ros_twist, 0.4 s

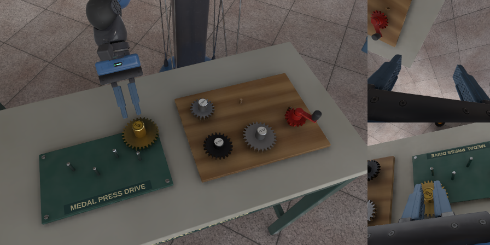R 520 -384 102, 75 -3 -66, -3 -100 0, 20. L 605 180 216, 14 -1 -99, -25 97 -5, 94. Camera 908 -384 637, -50 17 -85, 33 94 -1

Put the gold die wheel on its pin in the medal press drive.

right_twist: {linear: {x: -0.001, y: 0.014, z: -0.005}, angular: {x: -0.01, y: 0.00, z: 0.02}}
right_gripper: {position: 0.062}
left_twist: {linear: {x: 0.000, y: 0.000, z: 0.000}, angular: {x: 0.00, y: 0.00, z: 0.00}}
left_gripper: {position: 0.094}
